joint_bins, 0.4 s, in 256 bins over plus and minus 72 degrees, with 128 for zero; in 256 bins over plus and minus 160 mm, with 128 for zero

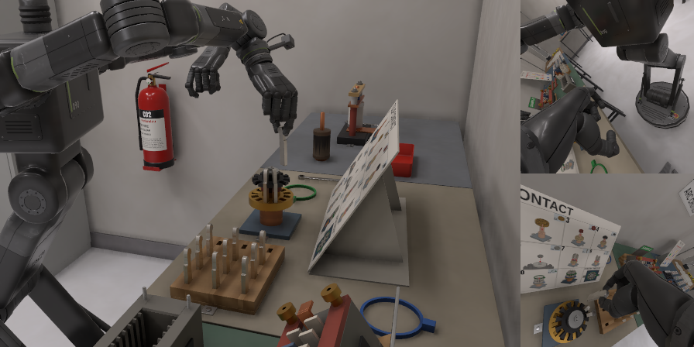R joints 113 17 -109 84 78 -98 114, 548 -126 1149, 1 -3 -100, 61 -80 3, 4, tips 15 33 124, 16 60 125, 7 45 62, -10 41 56, -22 41 51. L joints 91 54 -75 108 129 -88 -62, 339 172 1152, 0 0 -100, 51 86 0, 30, tips 16 -16 107, 16 -78 108, 6 -43 74, -10 -40 66, -21 -39 59. Torso joints 378. Base. Camera 554 -1136 1430, -5 93 -36, 100 5 -1

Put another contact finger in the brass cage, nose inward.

124 128 125 132 123 136 128 0 128 128 128 128 128 128 128 128 128 128 129 127 128 128 128 128 128 128 128 128 128 128 79 128 128 128 128 128 128 128 128 128 128 128 128 128 128 128 127 128 128 128
